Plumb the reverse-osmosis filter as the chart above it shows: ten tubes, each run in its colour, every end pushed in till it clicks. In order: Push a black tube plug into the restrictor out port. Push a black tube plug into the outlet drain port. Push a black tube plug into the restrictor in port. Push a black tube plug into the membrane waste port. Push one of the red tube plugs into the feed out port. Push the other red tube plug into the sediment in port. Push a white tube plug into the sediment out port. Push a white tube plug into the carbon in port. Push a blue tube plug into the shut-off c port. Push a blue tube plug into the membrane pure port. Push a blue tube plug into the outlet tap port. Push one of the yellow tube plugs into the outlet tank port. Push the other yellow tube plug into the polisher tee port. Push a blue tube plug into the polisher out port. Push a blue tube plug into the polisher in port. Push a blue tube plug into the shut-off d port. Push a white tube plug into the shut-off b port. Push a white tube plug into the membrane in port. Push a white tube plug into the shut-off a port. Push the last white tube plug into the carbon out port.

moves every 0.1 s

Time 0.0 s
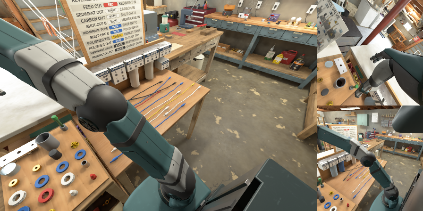C545 R368553330500600500405500532096t515488623i521606624m504606625e471543299 E463545

hold
R504505501500500499500
R510513503499501498500
R518522504498502496500
R525530504498502495500
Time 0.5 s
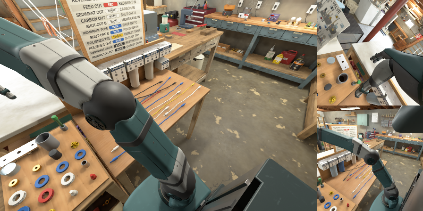C545 R373560331504600498406505534096t515488623i521606624m504606625e476540298 E463545

R531536503498502494500
R536539501498503494500
R538539499498503495500
R538539498498502495500
R539539496498502495500
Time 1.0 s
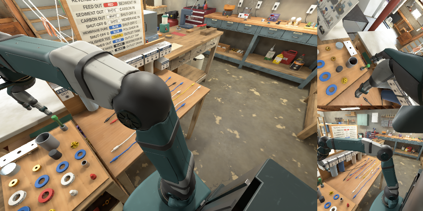C545 R392580331513599495408514538096t515488623i521606624m504606625e493532293 E463545

R539539495498502495500
R540537494498502495500
R540536493498502495500
R540536492498502495500
R540536490498502495500
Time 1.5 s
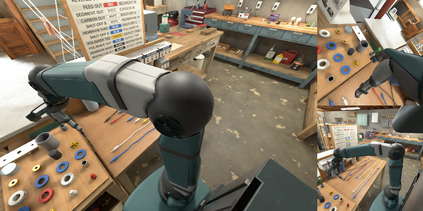C545 R413600326520597491411522540096t515488623i521606624m504606625e508528287 E463545

R540535489498502496500
R540535489498502496500
R541534488498502496500
R541534487498501496500
R541533487498501496500
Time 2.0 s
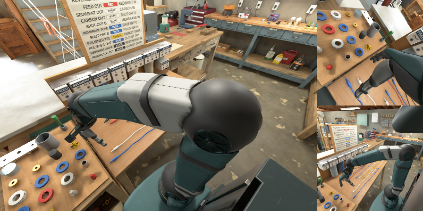C545 R434618320526596487414529542096t515488623i521606624m504606625e520528282 E463545

R539531487498501496500
R534527488498501497500
R528522490499501497500
R518514494499501498500
hold
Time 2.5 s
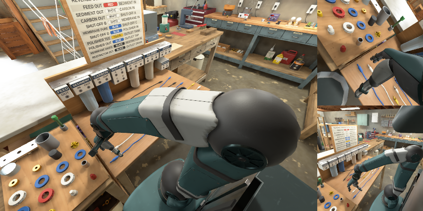C545 R448629314530594485416534543096t515488623i521606624m504606625e528529277 E463545

R501501500
R500500500
hold
B500500496
B500500485
B500500469
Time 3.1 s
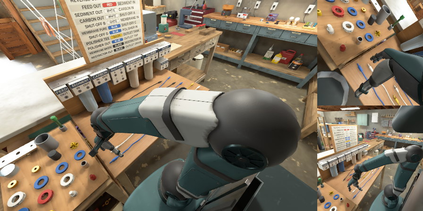C545 R448629314530594484416534543096t515488623i521606624m504606625e528529277 E463545

R500500501 B500500454
B500500442
B500500432
B500500426
R501500501 B500500423
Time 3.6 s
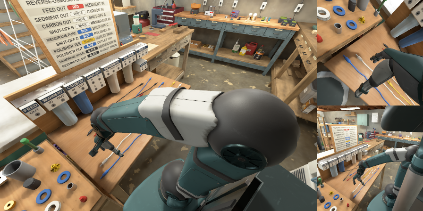C545 R448629315530594484417534543096t515488623i521606624m504606625e528529277 E463545

B500500425
B500500429
B500500437
B500500447
R500500500 B500500460
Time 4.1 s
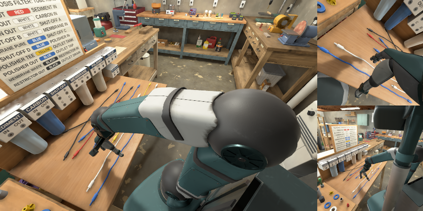C545 R448629315530594484417534543096t515488623i521606624m504606625e528529277 E463545

R500500499 B500500476
B500500490
hold
R500500500 B500500499
B500500497
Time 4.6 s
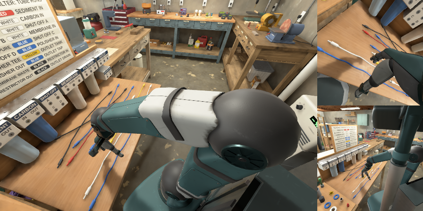C545 R448629314530594484416534543096t515488623i521606624m504606625e528529277 E463545

B500500494
B500500492
B500500491
B500500490
B500500489
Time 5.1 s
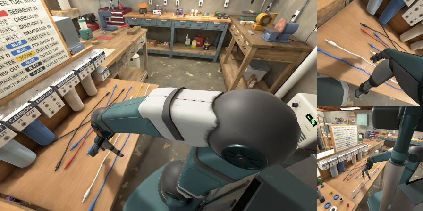C545 R448629314530594484416534543096t515488623i521606624m504606625e528529277 E463545

B500500487
B500500486
B500500485
B500500484
B500500483
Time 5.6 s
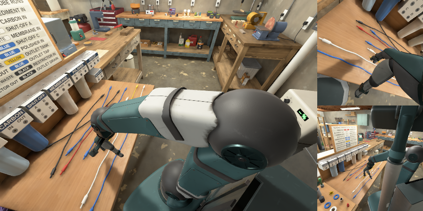C545 R448629314530594484416534543096t515488623i521606624m504606625e528529277 E463545

B500500482
B500500482
B500500482
B500500482
B500500481
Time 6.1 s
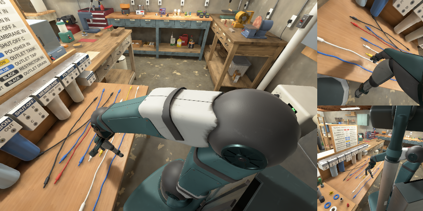C545 R448629314530594484416534543096t515488623i521606624m504606625e528529277 E463545

B500500481
B500500481
B500500482
B500500482
B500500483
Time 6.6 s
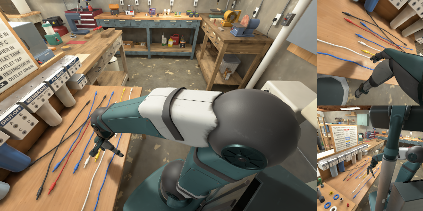C545 R448629314530594484416534543096t515488623i521606624m504606625e528529277 E463545

B500500484
B500500485
B500500485
B500500486
B500500488
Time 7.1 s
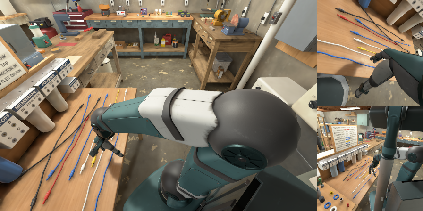C545 R448629314530594484416534543096t515488623i521606624m504606625e528529277 E463545

B500500490
B500500491
B500500492
B500500493
B500500495
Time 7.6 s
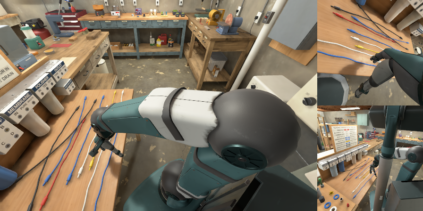C545 R448629314530594484416534543096t515488623i521606624m504606625e528529277 E463545

B500500496
hold
hold
hold
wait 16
R500497500
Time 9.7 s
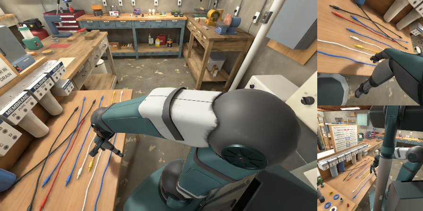C545 R448629314530594484416534543096t515488623i521606624m504606625e528529277 E463545

R500493500e500493500
R500488500e499486500
R500483500e499481501
R500479500e500480500
R500475500e502479499
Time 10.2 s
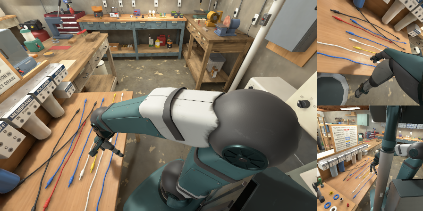C545 R448628314530594484416534543096t515488623i521606624m504606625e528529277 E463545

R500474500e502479499
R500475500e502479499
R500477500e500479500
R500479500e500478500
R500479500e500478500
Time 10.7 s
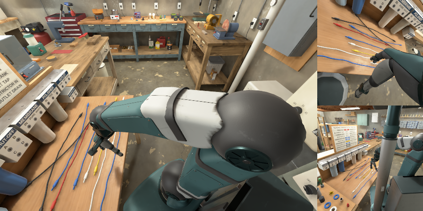C545 R448627314530594484416534543096t515488623i521606624m504606625e529529277 E463545

R500479500e499478500
R500478500e500478500
R500479501e499478500
R500478500e500478500
R500479500e500478500
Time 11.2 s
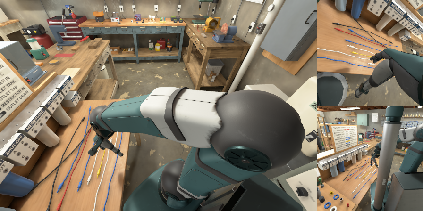C545 R448627314530594484417534543096t515488623i521606624m504606625e529529277 E463545

R500478500e500478500
R500479500e499478500
R500478500e500478500
R500478500e500478500
R500477500e500478500
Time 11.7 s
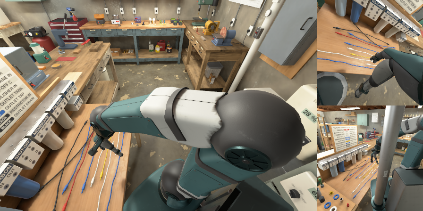C545 R448627314530594484416534543096t515488623i521606624m504606625e529529277 E463545

R500478500e500478500
R500479500e500478500
R500479500e500478500
R500479500e500478500
R500479500e500478500
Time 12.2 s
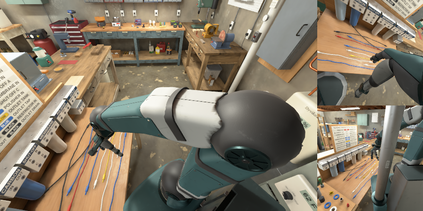C545 R448627314530594484416534543096t515488623i521606624m504606625e529529277 E463545

R500478500e500478500
R500479500e499478500
R500482500e498478501
R500487500e497481501
R500492501e498488501
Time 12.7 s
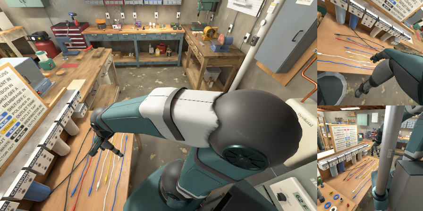C545 R448629314530594484416534543096t515488623i521606624m504606625e528529277 E463545

hold
hold
R501498500
R500497500
R500496500e500496500
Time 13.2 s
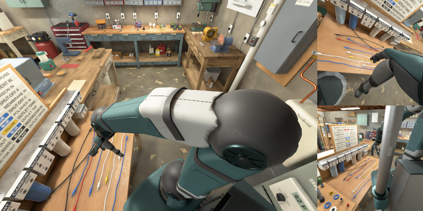C545 R448628315530594484416534543096t515488623i521606624m504606625e528529277 E463545

R500496500e499494500
R500496500e499494500
R500496500e500495500
R500495500e501495500
R500494500e501495500
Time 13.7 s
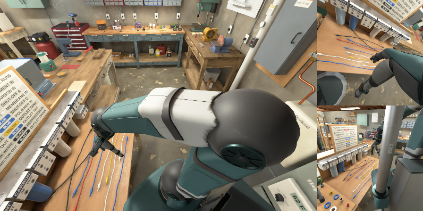C545 R448629314530594484416534543096t515488623i521606624m504606625e528529277 E463545

R500495500e501495500
R500495500e500495500
R501496500e500496500
R500496500e500496500
R500497500e500497500
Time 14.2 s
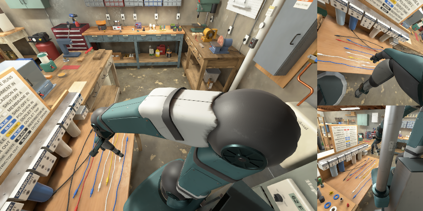C545 R448629314530594484417534543096t515488623i521606624m504606625e528529277 E463545

R500498500
hold
R500499500
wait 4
B501500499
hold
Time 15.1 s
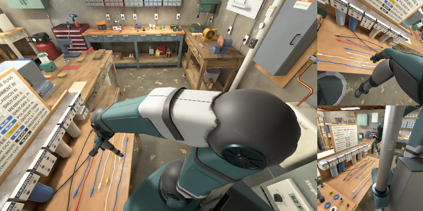C545 R448629314530594484416534543096t515488623i521606624m504606625e528529277 E463545

hold
hold
hold
hold
hold
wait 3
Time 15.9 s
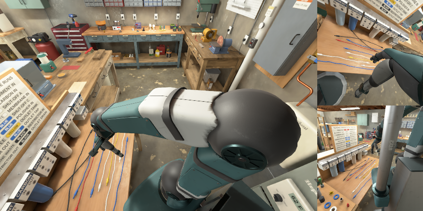C545 R448629314530594484416534543096t515488623i521606624m504606625e528529277 E463545

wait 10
R500501500
R500506500e500506500
R500513500e500513500
R500516500e501518500
R500514500e501515500
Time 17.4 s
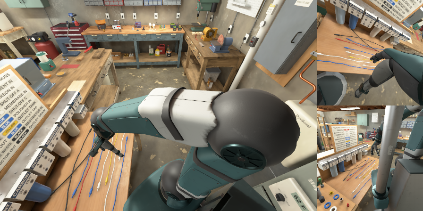C545 R448629314530594484417534543096t515488623i521606624m504606625e528528277 E463545

Re501508500
hold
hold
hold
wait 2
B501500498
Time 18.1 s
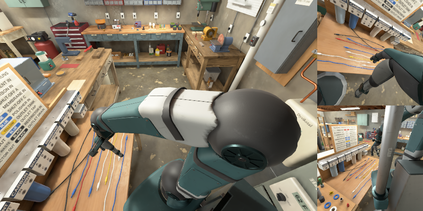C545 R448629314530594484416534543096t515488623i521606624m504606625e528529277 E463545

hold
hold
hold
hold
hold
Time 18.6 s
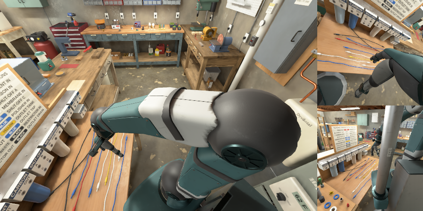C545 R448629314530594484416534543096t515488623i521606624m504606625e528529277 E463545

hold
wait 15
B500500499
B500500497
B500500494
B500500491
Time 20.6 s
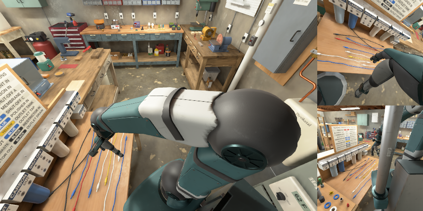C545 R448629314530594484416534543096t515488623i521606624m504606625e528529277 E463545

B500500488
B501500484
B501500481
B502500478
B503500475
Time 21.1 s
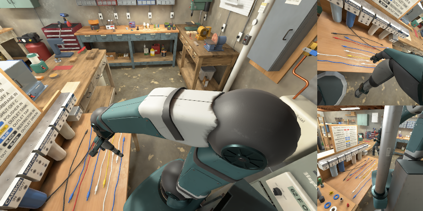C545 R448629314530594484416534543096t515488623i521606624m504606625e528529277 E463545

B504500473
B505500470
B506500468
R500500501 B506501466
B506501466
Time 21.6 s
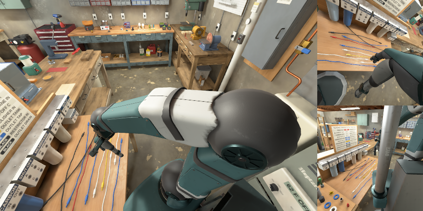C545 R448629314530594484416534543096t515488623i521606624m504606625e528529277 E463545

B505501466
B503501469
R500500500 B502502473
hold
R500500499
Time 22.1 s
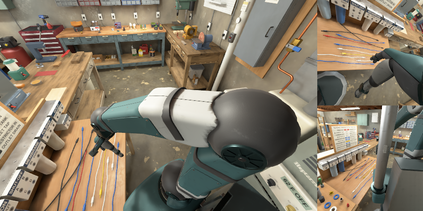C545 R449629314530594484417534543096t515488623i521606624m504606625e529529276 E463545

hold
hold
hold
hold
hold
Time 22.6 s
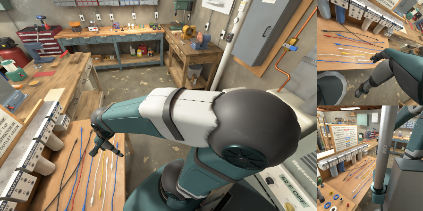C545 R448629314530594484416534543096t515488623i521606624m504606625e528529277 E463545

hold
hold
hold
B500500500
hold
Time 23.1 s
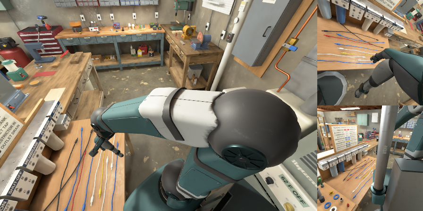C545 R448629314530594484416534543096t515488623i521606624m504606625e528529277 E463545

hold
hold
hold
hold
hold
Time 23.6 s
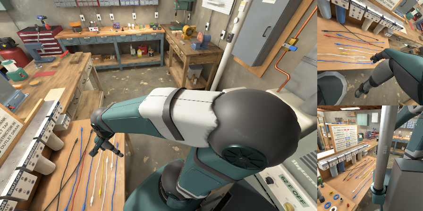C545 R448629314530594484416534543096t515488623i521606624m504606625e528529277 E463545

hold
hold
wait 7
B499500505
B497500514
B494500528
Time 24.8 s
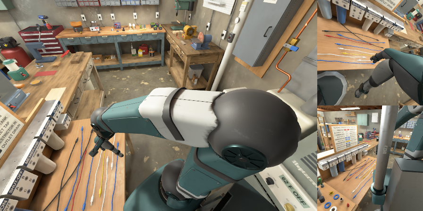C545 R448629314530594484417534543096t515488623i521606624m504606625e528529277 E463545

B492500541
R500500500 B489499555
B483499575
R499500499 B477499595
B480499592
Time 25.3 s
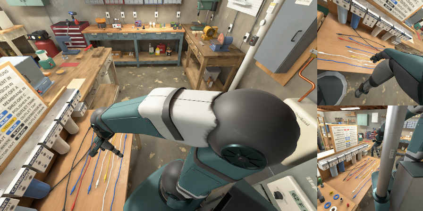C545 R448629314530594484417534543096t515488623i521606624m504606625e528529277 E463545

R501499499 B484499592
R499501505 B485499590
B485499589
B485498586
B485498583
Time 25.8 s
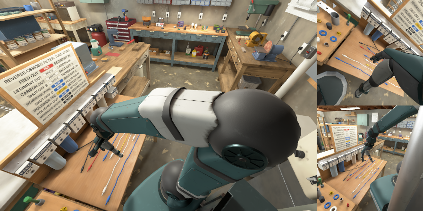C545 R448629314530594484416534543096t515488623i521606624m504606625e528529278 E463545

B485498576
B486499568
B488499559
R500500500 B490499547
B492499535
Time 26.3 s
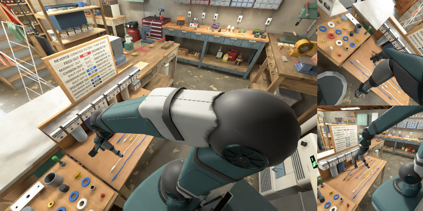C545 R448629314530594484416534543096t515488623i521606624m504606625e528529278 E463545

R500500501 B495499521
B498499509
R500500501
hold
hold
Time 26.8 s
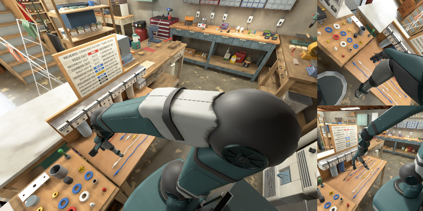C545 R448629314530594484416534543096t515488623i521606624m504606625e528529277 E463545

hold
hold
B500500500
B500500497
B500500490
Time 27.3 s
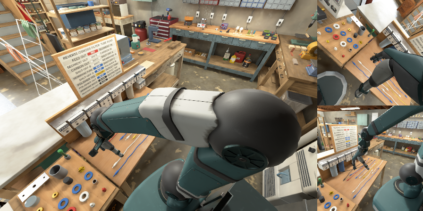C545 R448629314530594484416534543096t515488623i521606624m504606625e528529277 E463545

B500500479
B500500468
B500500458
R500500501 B500500448
B500500440
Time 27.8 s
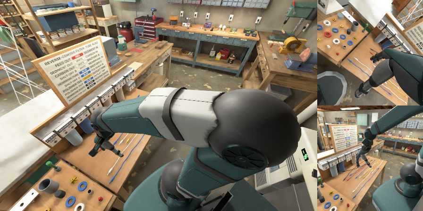C545 R448629314530594484416534543096t515488623i521606624m504606625e528529277 E463545

B500500432
R501500500 B500500427
B500500422
B500500419
R500500501 B500500416
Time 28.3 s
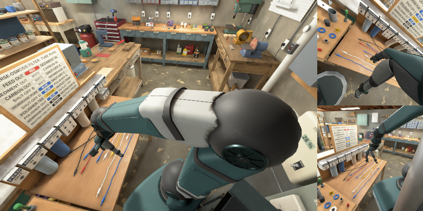C545 R448629314530594484417534543096t515488623i521606624m504606625e528529277 E463545

B500500415
B500500416
B500500419
B500500422
B500500427
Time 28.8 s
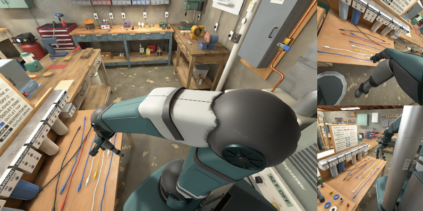C545 R448629315530594484417534543096t515488623i521606624m504606625e528529277 E463545

B500500434
B500500442
B500500450
B500500459
R500500499 B500500469
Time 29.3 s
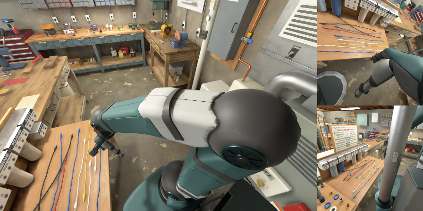C545 R448629315530594484417534543096t515488623i521606624m504606625e528529277 E463545

B500500481
B501500492
B505500498
B513500500
R499500501 B523500501
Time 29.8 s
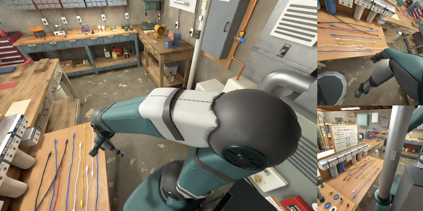C545 R448629315530594485416534543096t515488623i521606624m504606625e528529278 E463545

B533500501
B542500500
B551500500
B558500500
B564500500
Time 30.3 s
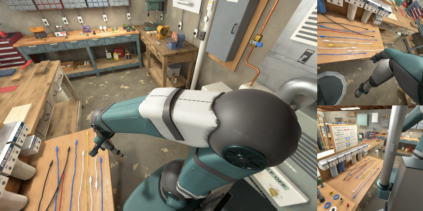C545 R448629314530594484416534543096t515488623i521606624m504606625e528529278 E463545

B568500500
B572500500
B573500500
B572500500
B570500500
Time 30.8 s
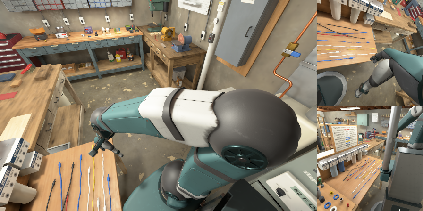C545 R448629314530594484416534543096t515488623i521606624m504606625e528529277 E463545

B567500500
B563500500
B556500501
B549500501
B540500500
